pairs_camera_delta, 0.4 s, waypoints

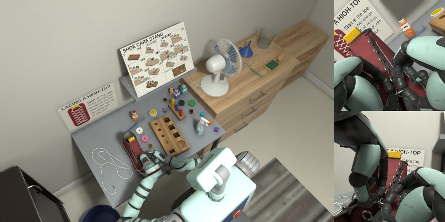R -119 285 1510, -86 35 38, -41 -90 -10, 0, tips 15 31 90, 16 44 91, 5 37 57. L -128 292 1500, -7 32 94, 62 76 -21, 0, tips 14 -29 91, 16 -46 92, 5 -37 54. Base. Camera 1505, 3 -55 -83

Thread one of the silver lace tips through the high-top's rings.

R: rotation rx=+0.2 ry=-0.2 rz=+0.7 grip=+1 thumb thumb_x=+0 thumb_y=+1 thumb_z=-1 index index_x=+1 index_y=-2 index_z=-1 middle middle_x=+0 middle_y=+0 middle_z=+1 | L: rotation rx=-0.4 ry=+0.1 rz=-0.5 grip=+7 thumb thumb_x=+0 thumb_y=+4 thumb_z=+0 index index_x=-1 index_y=-7 index_z=+0 middle middle_x=+0 middle_y=+0 middle_z=+5 | base forward=+0 left=+0 turn_left=+0.0
